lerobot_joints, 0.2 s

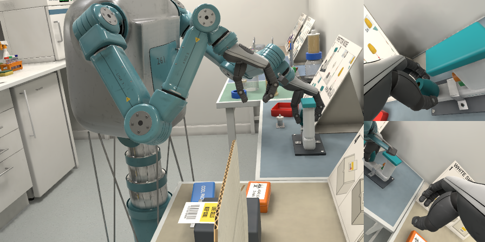R joints 37 20 -15 131 26 -115 23, 456 -194 211, 0 0 -100, 99 17 0, 35, tips 15 22 124, 24 72 125, 6 72 125. L joints 52 7 -56 85 3 -103 82, 548 77 73, 0 0 -100, -82 -57 0, 38, tips 16 -20 124, 24 -73 125, 6 -73 125. Torso joints 317. Base. Camera 670 -1121 450, -39 87 -29, 92 38 -11
{"right_j1.pos": 37.0, "right_j2.pos": 20.4, "right_j3.pos": -15.2, "right_j4.pos": 131.1, "right_j5.pos": 25.9, "right_j6.pos": -114.5, "right_j7.pos": 22.6, "right_grip.pos": 37, "right_thumb_x.pos": 15.2, "right_thumb_y.pos": 21.6, "right_thumb_z.pos": 124.1, "right_index_x.pos": 23.6, "right_index_y.pos": 71.9, "right_index_z.pos": 125.2, "right_middle_x.pos": 6.1, "right_middle_y.pos": 72.0, "right_middle_z.pos": 124.9, "left_j1.pos": 52.4, "left_j2.pos": 6.6, "left_j3.pos": -56.4, "left_j4.pos": 84.6, "left_j5.pos": 3.2, "left_j6.pos": -103.3, "left_j7.pos": 82.2, "left_grip.pos": 39, "left_thumb_x.pos": 16.4, "left_thumb_y.pos": -19.8, "left_thumb_z.pos": 124.4, "left_index_x.pos": 24.2, "left_index_y.pos": -72.7, "left_index_z.pos": 125.0, "left_middle_x.pos": 6.2, "left_middle_y.pos": -72.8, "left_middle_z.pos": 124.9, "t1.pos": 316.6, "forward.pos": 0.0, "left.pos": 0.0, "turn_left.pos": 0.0}

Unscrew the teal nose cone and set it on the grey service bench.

{"right_j1.pos": 37.0, "right_j2.pos": 20.4, "right_j3.pos": -15.1, "right_j4.pos": 131.0, "right_j5.pos": 25.9, "right_j6.pos": -114.5, "right_j7.pos": 22.6, "right_grip.pos": 37, "right_thumb_x.pos": 15.3, "right_thumb_y.pos": 21.2, "right_thumb_z.pos": 124.1, "right_index_x.pos": 23.6, "right_index_y.pos": 72.1, "right_index_z.pos": 125.2, "right_middle_x.pos": 6.0, "right_middle_y.pos": 72.2, "right_middle_z.pos": 124.9, "left_j1.pos": 52.2, "left_j2.pos": 17.4, "left_j3.pos": -58.7, "left_j4.pos": 94.2, "left_j5.pos": 14.4, "left_j6.pos": -86.8, "left_j7.pos": 61.6, "left_grip.pos": 46, "left_thumb_x.pos": 15.4, "left_thumb_y.pos": -17.2, "left_thumb_z.pos": 123.5, "left_index_x.pos": 24.2, "left_index_y.pos": -76.6, "left_index_z.pos": 125.0, "left_middle_x.pos": 6.1, "left_middle_y.pos": -76.7, "left_middle_z.pos": 125.0, "t1.pos": 316.4, "forward.pos": -0.1, "left.pos": 0.1, "turn_left.pos": 0.0}
